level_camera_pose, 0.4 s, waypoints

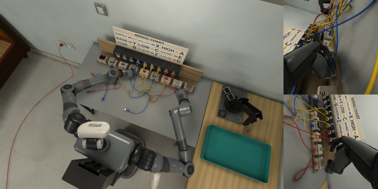R 287 1102 390, 43 84 33, -41 -15 90, 16, tips 18 23 107, 26 69 109, 6 44 75, -13 40 67. L -87 1275 657, 29 76 58, -96 23 18, 3, tips 17 -32 107, 25 -57 109, 6 -45 64, -14 -43 56. Base. Camera 2108, 0 94 34, 100 0 0
R572775347543584533459485590016t500500500i500500500m500500500r500500500 L478819414529576558404523518003t500500500i500500500m500500500r500500500 B500500500

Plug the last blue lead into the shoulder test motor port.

R572776348543584533459486590016t500499500r500500499 L478819415529576558404523517000t500498499i500502499
